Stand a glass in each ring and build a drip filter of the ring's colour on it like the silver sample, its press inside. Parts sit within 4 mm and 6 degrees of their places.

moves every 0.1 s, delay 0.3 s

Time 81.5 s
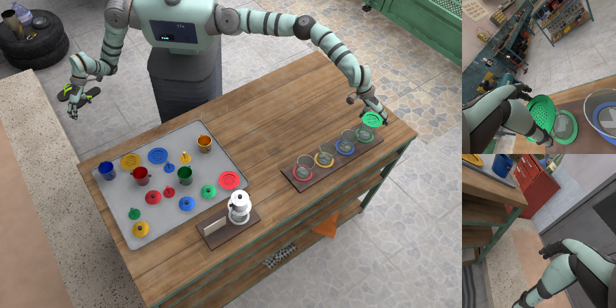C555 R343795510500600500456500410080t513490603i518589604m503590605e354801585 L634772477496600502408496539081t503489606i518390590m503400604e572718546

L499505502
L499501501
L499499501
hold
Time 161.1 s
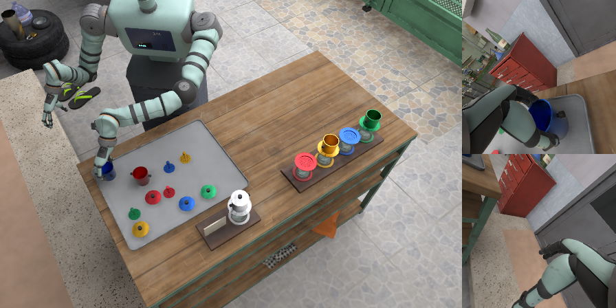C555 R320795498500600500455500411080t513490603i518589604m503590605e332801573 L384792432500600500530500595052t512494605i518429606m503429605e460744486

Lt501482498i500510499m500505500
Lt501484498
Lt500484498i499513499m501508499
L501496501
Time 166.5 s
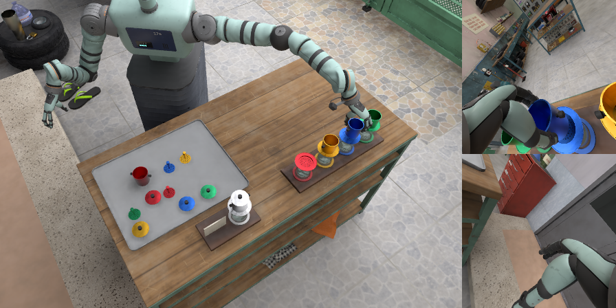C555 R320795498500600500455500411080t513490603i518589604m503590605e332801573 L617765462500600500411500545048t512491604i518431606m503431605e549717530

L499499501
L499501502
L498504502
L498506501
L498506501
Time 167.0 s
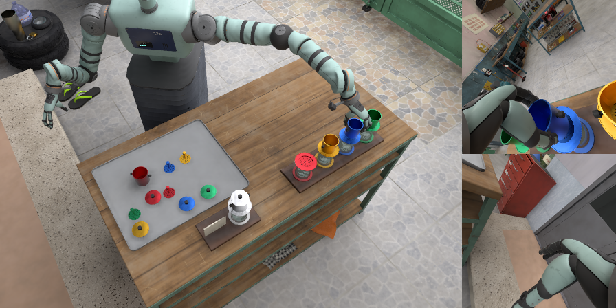C555 R320795498500600500455500411080t513490603i518589604m503590605e332801573 L617765462500600500411500545048t512491604i518431606m503431605e549717531

L499505501
L499502501
L499500502
L499499502
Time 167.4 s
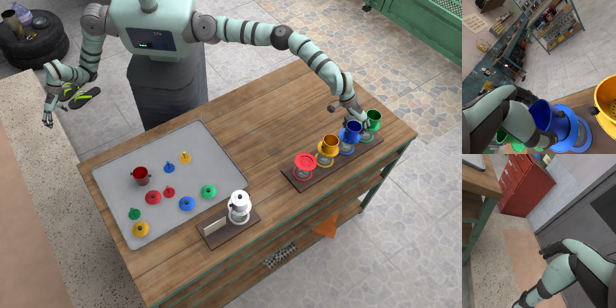C555 R320795498500600500455500411080t513490603i518589604m503590605e332801573 L616769462500600500411500545048t512491604i518431606m503431605e549718531

hold
hold
Lt501491500i500506500m500503500
Lt500501500i500501500m500501500
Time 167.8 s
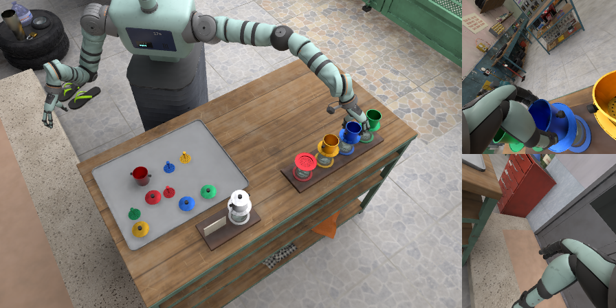C555 R320795498500600500455500411080t513490603i518589604m503590605e332801573 L616770462500600500411500545048t512491604i518431606m503431605e549718531

Li500499500m500499500
Lt500501500i500498500m500498500
Lt500501500i500497500m500497500
L499497501t500502500i500497500m500497500
L499494501t500508500i500492500m500492500
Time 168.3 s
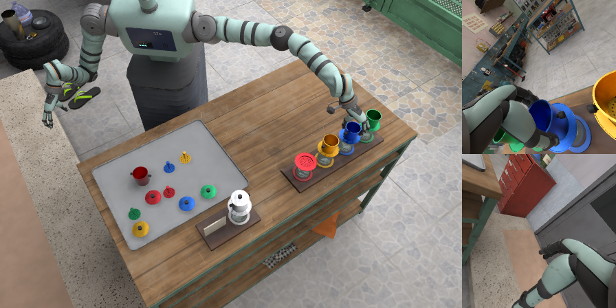C555 R320795498500600500455500411080t513490603i518589604m503590605e332801573 L616770462500600500411500545052t512494605i518429606m503429605e549718531

L498489501t500512500i500490500m500488500
L494480501499501500500i500491500
L487474499499502500500
L471478496500505500500
L454485493500508500500
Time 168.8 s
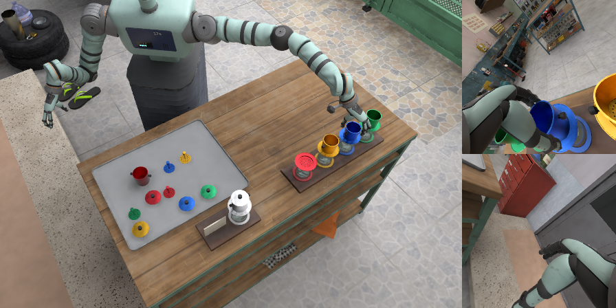C555 R320795498500600500455500411080t513490603i518589604m503590605e332801573 L616768462500600500411500545068t512501605i518421606m503421605e549718531

L442491491500510501500
L435496490500512501500
L432499489500512501500
L432500489500512501500
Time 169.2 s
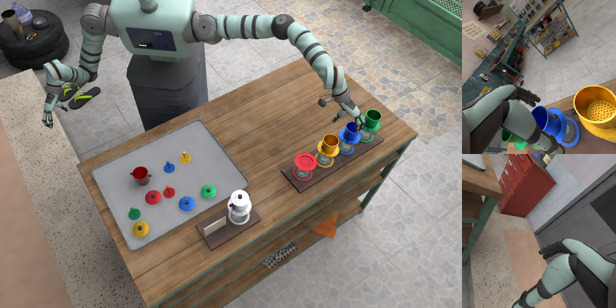C555 R320795498500600500455500411080t513490603i518589604m503590605e332801573 L604760460501600500414501551078t512507604i518416606m503416605e550709538

L433503489500512501500
L433505489500512502500
L432506488501512502500
L432507488501513501500
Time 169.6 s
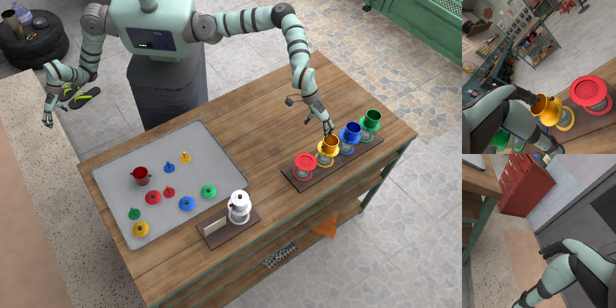C555 R320795498500600500455500411080t513490603i518589604m503590605e332801573 L576760455501600500425501566078t512507604i518416606m503416605e549704544

L433508489500513501500
L433507489500512501500
L434507489500512501500e494518469
L434507489500512501500
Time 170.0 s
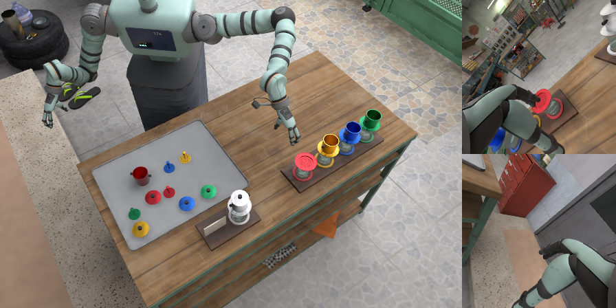C555 R320795498500600500455500411080t513490603i518589604m503590605e332801573 L547763449501600500438500578078t512507604i518416606m503416605e549706540

L433507489500512501500
L434508489500512501500
L434508489500512500500
L434507489499512500500
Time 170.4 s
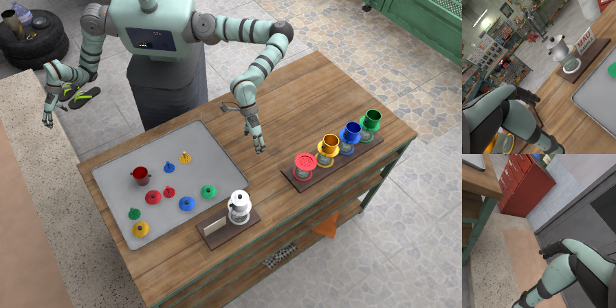C555 R320795498500600500455500411080t513490603i518589604m503590605e332800573 L517767444501600500453500588078t512507604i518416606m503416605e547714528

L434507489499512501500
L434507490500512501500
L435507490500512500500
L435507489499512500500e457514467
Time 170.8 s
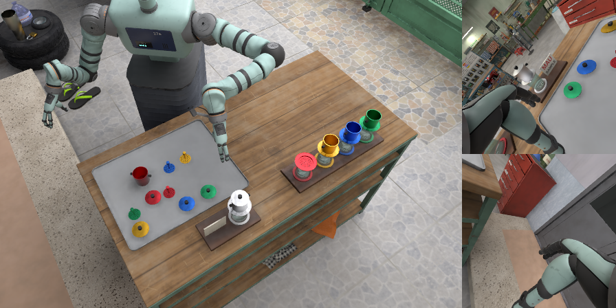C555 R320795498500600500455500411080t513490603i518589604m503590605e332801573 L488771439501600500470500595078t512507604i518416606m503416605e538724510

L434507489499512501500
L434507489499512501500
L436507489499512501500
L438508490499511501500
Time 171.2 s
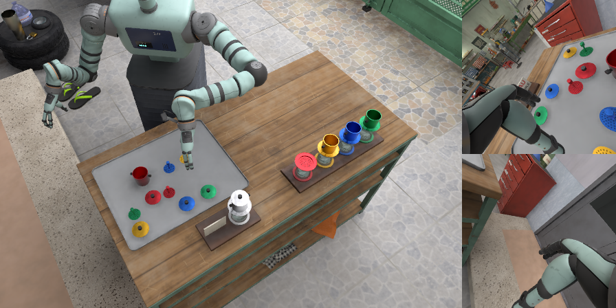C555 R320795498500600500455500411080t513490603i518589604m503590605e332801573 L459775433501600500488500599078t512507604i518416606m503416605e521731495

L446509491499510501500
L458510493499508500500
L475508496499505500500
L490505498
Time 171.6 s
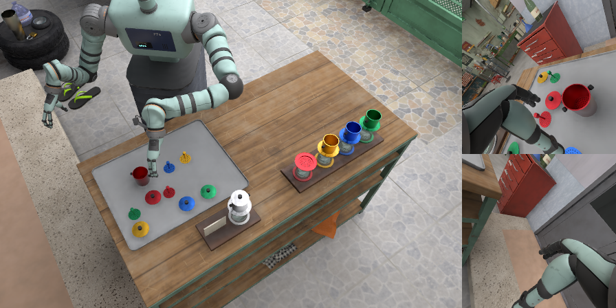C555 R320795498500600500455500411080t513490603i518589604m503590605e332801573 L430778428500600500506499600078t512507604i518416606m503416605e499737485

hold
L502499501500500501500
hold
hold
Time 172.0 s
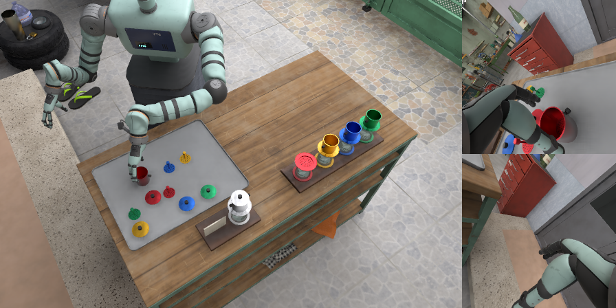C555 R320795498500600500455500411080t513490603i518589604m503590605e332801573 L417782426501600500514500599078t512507604i518416606m503416605e487739483

L501499500
hold
L501500501t500495500i500503499m500505500
L501503501
L501509501t500496500i500503499m500505500
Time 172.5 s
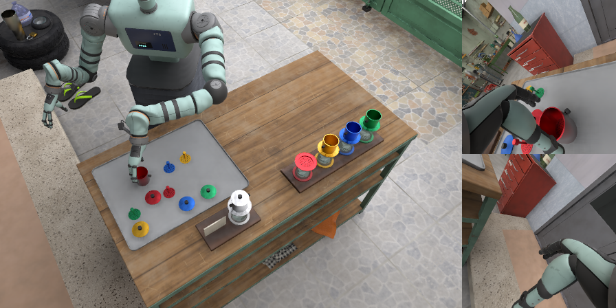C555 R320795498500600500455500411080t513490603i518589604m503590605e332801573 L417783426500600500514500599078t512507604i518416606m503416605e487740483

L502517500t500496500i500505500m500505500
L501518500t500496500i500506500m500505500
L501513501t500496500i500506500m500505500
L501507502t500496500i500506500m500505500
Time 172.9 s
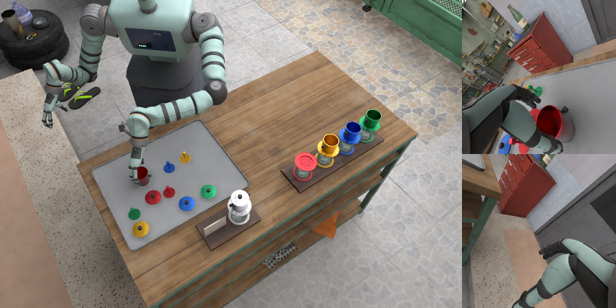C555 R320795498500600500455500411080t513490603i518589604m503590605e332801573 L417786426500600500514500599069t513501605i518420605m503421605e487741483

Lt500496500i500506500m500505500
Lt500496500i500506500m500505500
Lt500496500i500505500m500505500
Lt500501500i500501500m500505500
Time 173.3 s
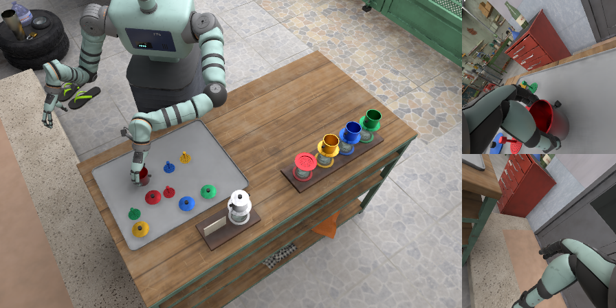C555 R320795498500600500455500411080t513490603i518589604m503590605e332801573 L417792426500600500514500599057t513497605i518428605m503427605e487745484

Lm500505500
Lt500494500i500504500m500501500
Lt501486499i499508499m500501499
Lt501480499i499510499m500503499
Lt501483499i499510499m500505499
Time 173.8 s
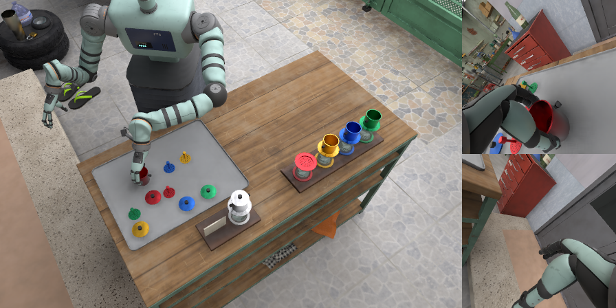C555 R320795498500600500455500411080t513490603i518589604m503590605e332801573 L417792426500600500514500599052t513497605i518431605m503433606e487745484

Lt501482499i500512499m500507499
hold
hold
L502498501
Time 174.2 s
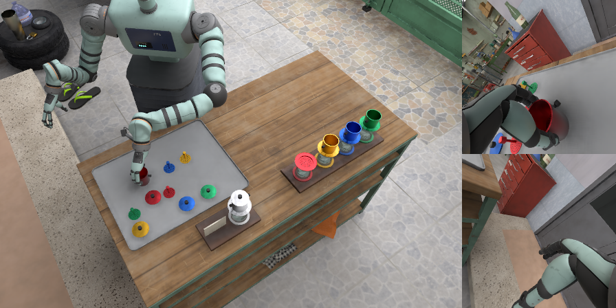C555 R320795498500600500455500411080t513490603i518589604m503590605e332801573 L417792426500600500514500599049t513493605i518432605m503432605e487745484

L503498501
hold
hold
hold
L501495501
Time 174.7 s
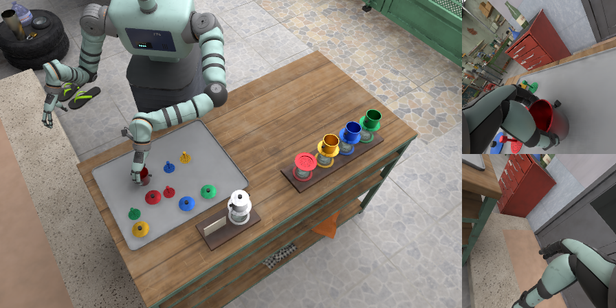C555 R320795498500600500455500411080t513490603i518589604m503590605e332801573 L418792426500600500514500599048t513493605i518432605m503433605e488745484

L502490501
L511484502500499500500
L522479502500497500500e518487501
L538480502500495500500e531486504
L553484503500493500500
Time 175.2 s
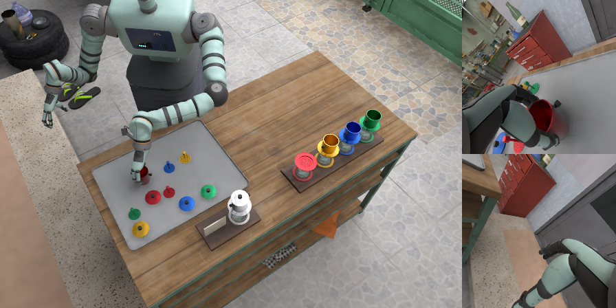C555 R320795498500600500455500411080t513490603i518589604m503590605e332801573 L419789426500600500514500599048t513493605i518432605m503433605e488744484

L561487504500492500500t500482498i499512498
L563487503500492500500
L564488503501492500500
L564489504501492500500
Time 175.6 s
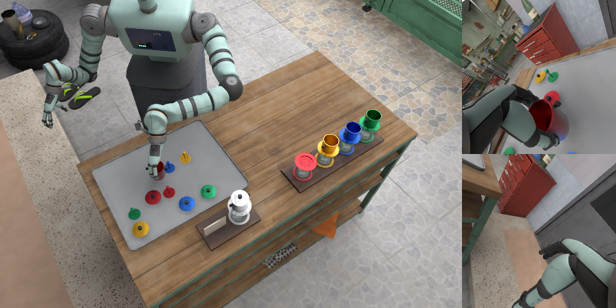C555 R320795498500600500455500411080t513490603i518589604m503590605e332801573 L437782426500600499505501600048t513493605i518432605m503433605e502739486

L564489504501492499500
L564488503501492499500
L565488503500492500500
L564488503500491500500
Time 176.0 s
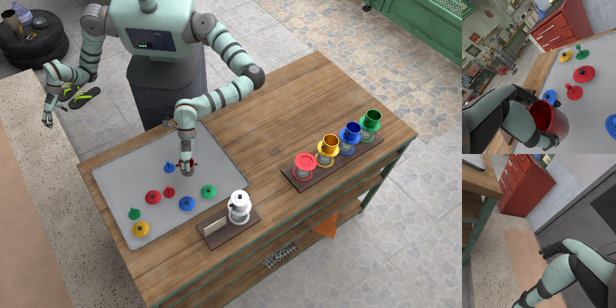C555 R320795498500600500455500411080t513490603i518589604m503590605e332801573 L465777428500600499493500600048t512494605i518433605m503433605e522734495

L563488504500491499500
L563488504500492499500e519484525
L563488503500492500500e516484524
L563488503500492500500e513485523
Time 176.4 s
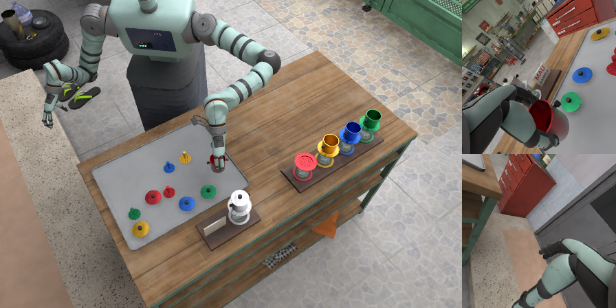C555 R320795498500600500455500411080t513490603i518589604m503590605e332801573 L493773429500600500480500598048t512494605i518433605m503433605e536728508

L562488504500492499500
L562488504500492499500
L562488503500491500500
L562488503500491500500
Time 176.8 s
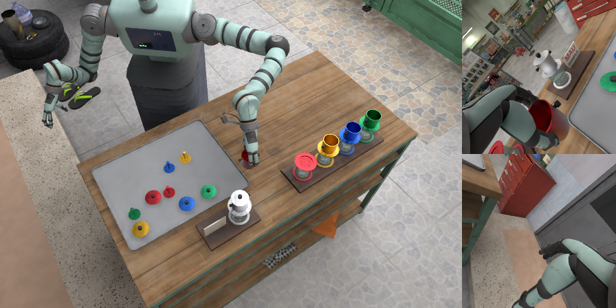C555 R320795498500600500455500411080t513490603i518589604m503590605e332801573 L521768430500600500469500595048t512494605i518433605m503433605e544721520

L562491504500492499500
L561493504500492499500
L552497503500493499500
L540501503500495499500
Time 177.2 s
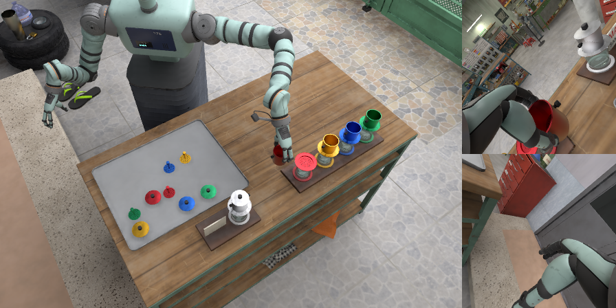C555 R320795498500600500455500411080t513490603i518589604m503590605e332800573 L549764431499600500457500590048t512494605i518433605m503433605e547717526

L523503502500497499500
L509502501499498499500
L502500501
hold
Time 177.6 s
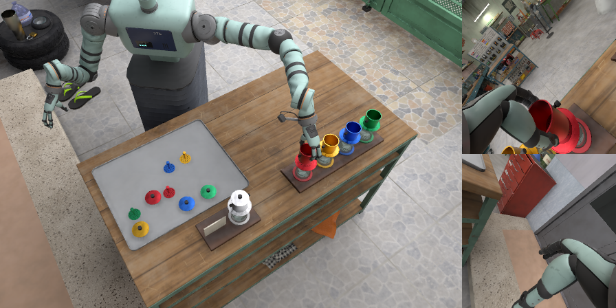C555 R320795498500600500455500411080t513490603i518589604m503590605e332800573 L570764432499600500449499586048t512494605i518433605m503433605e547718526

hold
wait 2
L497498501
hold
hold
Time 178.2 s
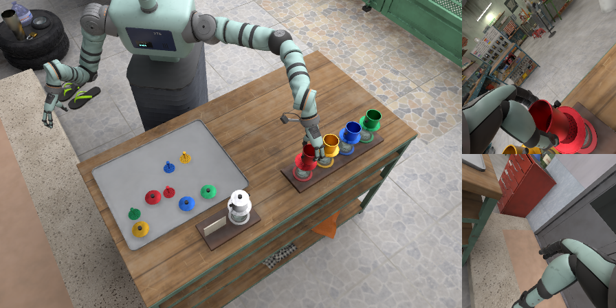C555 R320795498500600500455500411080t513490603i518589604m503590605e332800573 L572765432500600500448500585048t512494605i518433605m503433605e547719526

hold
L498499501
L498501501
L497503502
L497505502
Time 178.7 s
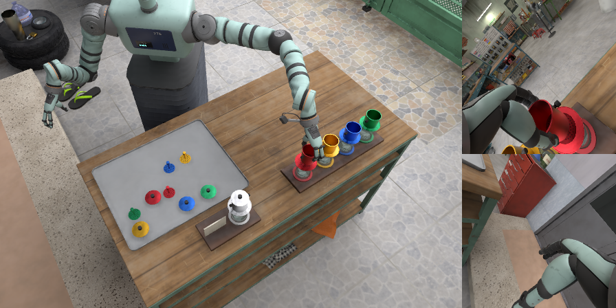C555 R320795498500600500455500411080t513490603i518589604m503590605e332800573 L571765432500600500448500585048t512494605i518433605m503433605e547719526

L497506501
L498506501
L499504501
L499501501
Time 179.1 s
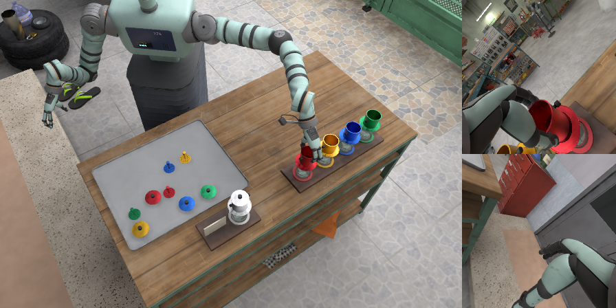C555 R320795498500600500455500411080t513490603i518589604m503590605e332800573 L570768432500600500448500585048t512494605i518433605m503433605e547719526

hold
hold
hold
hold
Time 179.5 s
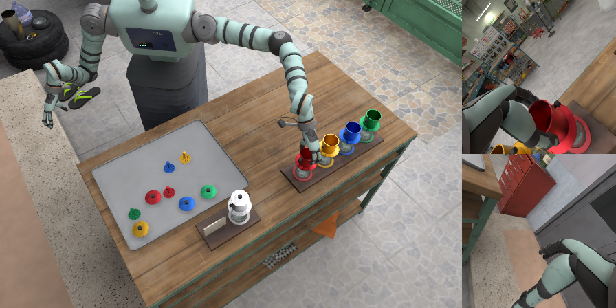C555 R320795498500600500455500411080t513490603i518589604m503590605e332800573 L570770432500600500448500585048t512494605i518433605m503433605e547720526

L500498502
L500497502
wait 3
L499498501t500491500i500506500m500503500
Lt499500500i500501500m500501500
Lt500501500i500499500m500499500
Lt500501500i500498500m500498500
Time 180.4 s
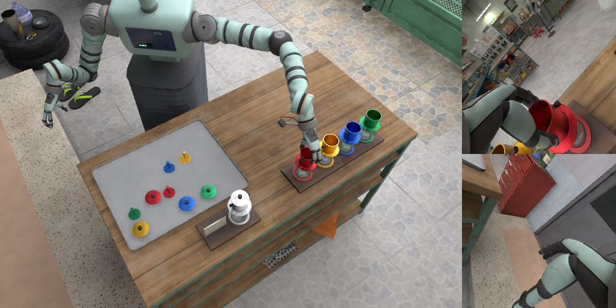C555 R320795498500600500455500411080t513490603i518589604m503590605e332800573 L570770432500600500448500585048t512494605i518433605m503433605e547720526

Lt500501500i500498500m500497500
Lt500502500i500497500m500497500
Lt501508500i500490500m500490500
Lt501512499i500488500m500486499
Lt501508500i500490500m501488500
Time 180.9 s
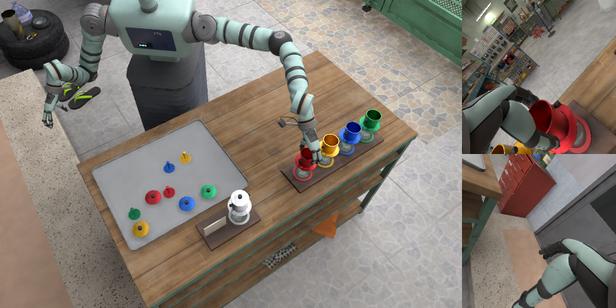C555 R320795498500600500455500411080t513490603i518589604m503590605e332800573 L570770432500600500448500585053t512496605i518430605m503430606e547720526

Lt500503500i500494500
hold
hold
hold
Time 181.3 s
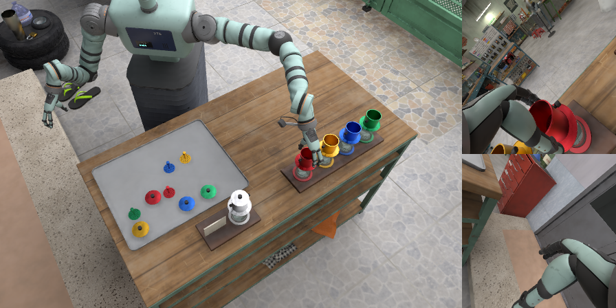C555 R320795498500600500455500411080t513490603i518589604m503590605e332800573 L570770432500600500448500585077t513507604i518418606m503417605e547720526

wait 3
L499495501
L499491501
L499484502
L499476502
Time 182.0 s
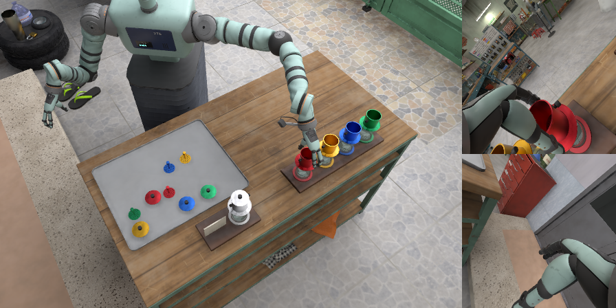C555 R320795498500600500455500411080t513490603i518589604m503590605e332800573 L570770432500600500448500585079t513506605i518415606m504415606e547720526

L499474501
L500481501
L499489501
L499495501
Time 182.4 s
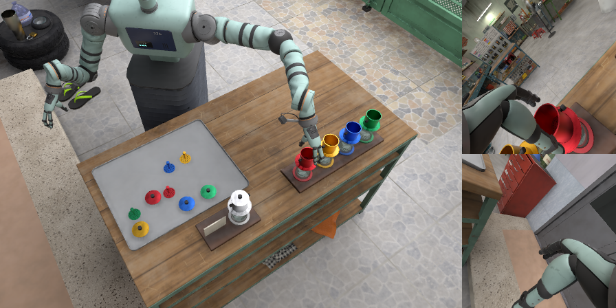C555 R320795498500600500455500411080t513490603i518589604m503590605e332800573 L570764432500600500448500586079t513506605i518415606m504415606e547718526

hold
hold
hold
Li499499500m500505499
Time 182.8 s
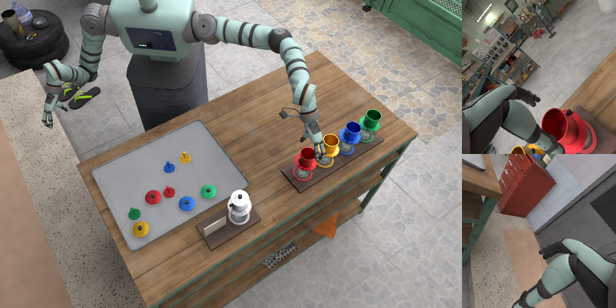C555 R320795498500600500455500411080t513490603i518589604m503590605e332800573 L570759432500600500448500586079t513506605i518415606m504415606e547717526

Lt500502499i497498499m500525494
Lt500503499i496497499m501542476
Lt500504499i496496498m501539464
Lm504521468
Lm502507483
Lm500502494
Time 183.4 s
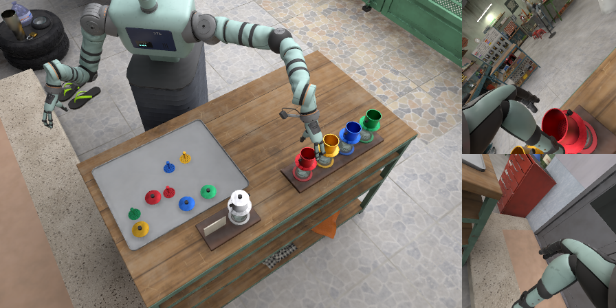C555 R320795498500600500455500411080t513490603i518589604m503590605e332800573 L570759432500600500448500585067t513508604i515415605m501442598e547717526

Lm500501495
hold
B501499500
B508492500
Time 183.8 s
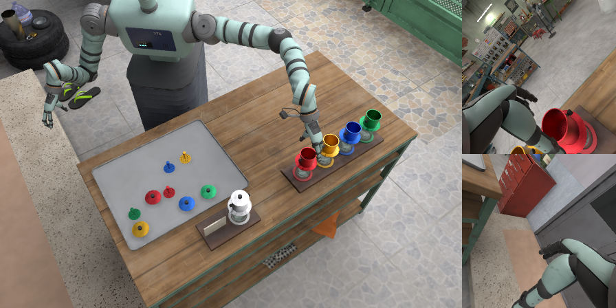C555 R320795498500600500455500411080t513490603i518589604m503590605e332800573 L570759432500600500448500585061t513510603i513411604m505463566e547717526

B519481501
B528472502
B532467502
B531468502
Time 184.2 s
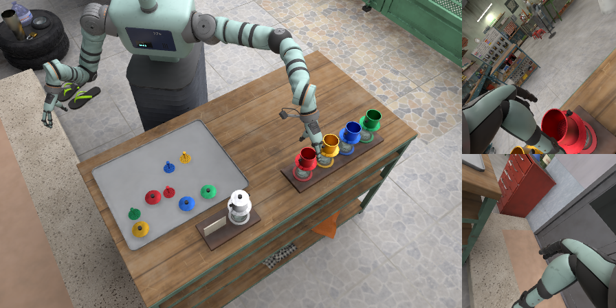C555 R319794498500600500455500411080t513490603i518589604m503590605e330800572 L570759432500600499448500585061t513510603i513411604m505464563e545717525

B524476502
B512488501
hold
L506499506500500501500
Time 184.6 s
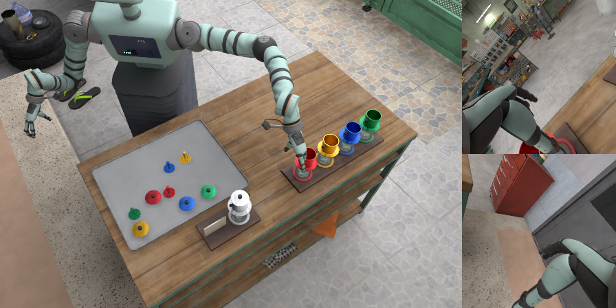C555 R303796484501600501456501410080t513490603i518589604m503590605e316800560 L554759419501600500448500585061t513510603i513411604m505464562e531718514

hold
hold
hold
hold
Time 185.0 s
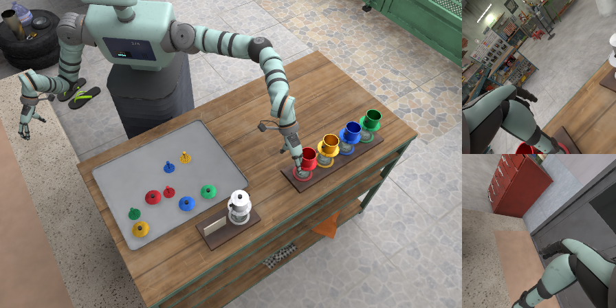C555 R302794483500600500456500410080t513490603i518589604m503590605e313800558 L553759419500600500447500585061t513510603i513411604m505464562e528717512

hold
hold
hold
hold
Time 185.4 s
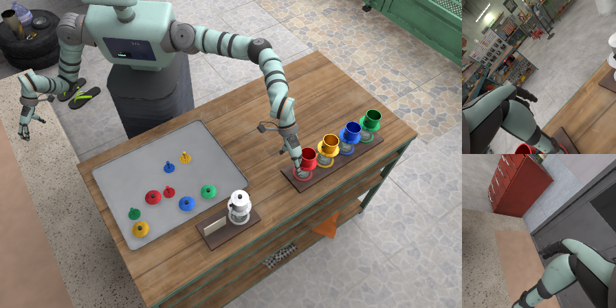C555 R301795482500600500456500410080t513490603i518589604m503590605e312800558 L552759418500600500448500585061t513510603i513411604m505464562e528717512

hold
L497495501t500497501i500510502
L492493501500501500500t500491501i500515502
L477491500500503500500t500489501i500516501
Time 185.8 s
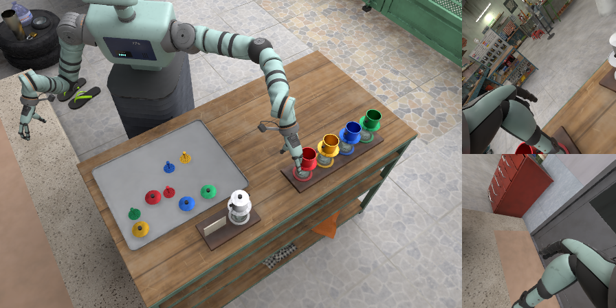C555 R301795482500600500456500410080t513490603i518589604m503590605e312800558 L552759418500600500447500585061t513510603i513411604m505464562e528717512

L460490499499506500500t500488500i500512500
L445492499500508500500t500489500i500511500
L435496498500509500500t500489500i500512500
L430498497500509500500t500488500i500505500
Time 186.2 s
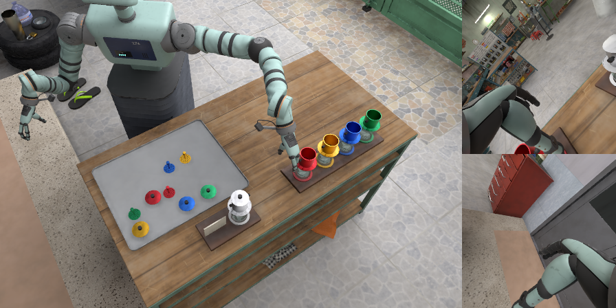C555 R301795482500600500456500410080t513490603i518589604m503590605e313800558 L547757418500600500449500586046t513502605i513425606m505464562e528716512

L429499497500509501500t500490500i500505500
L431505497501510501500t500502500
L432512497501510501500t500499500i500508499m500500499
L434519498500509501500t500499500i500501500m500499500
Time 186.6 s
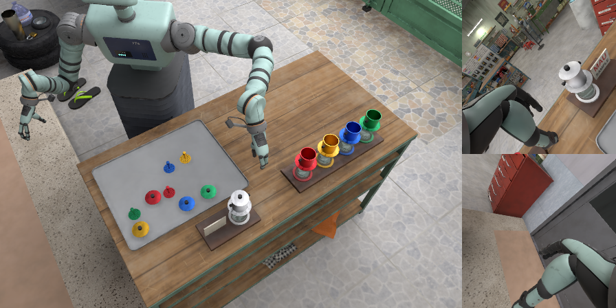C555 R301795483500600500456500410080t513490603i518589604m503590605e312800558 L521756417501600499460501592026t513489605i513438606m505464562e527716511

L436524498500509501500t500495500e484518473
L437527498500509501500t500498500i500499500m500500501e480519471
L437527497500509500500t500494499i500505499m500500499e477521471
L437527498500509500500t500497500i500499500m500501500
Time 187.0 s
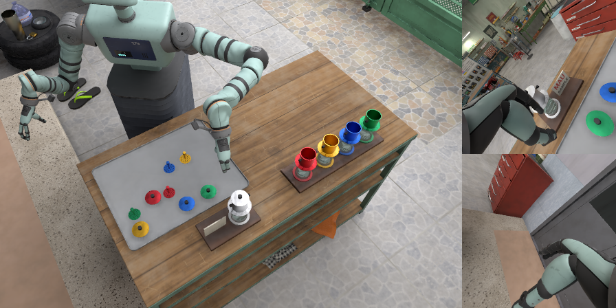C555 R301795482500600500456500410080t513490603i518589604m503590605e313800558 L491761415501600500474500597020t513486605i513443605m505464562e523721502

L439527498499508501500
L447526498499507501500m500500501
L458523499500506500500
L474516500500504500500
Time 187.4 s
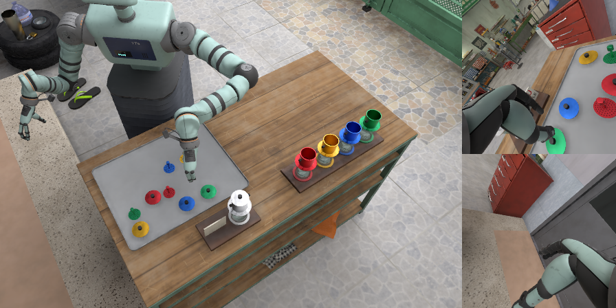C555 R301795482500600500456500410080t513490603i518589604m503590605e313800558 L463774413501600500487500599015t513481604i513444605m505463562e513730489

L489508501
L497502501
L500500501
hold
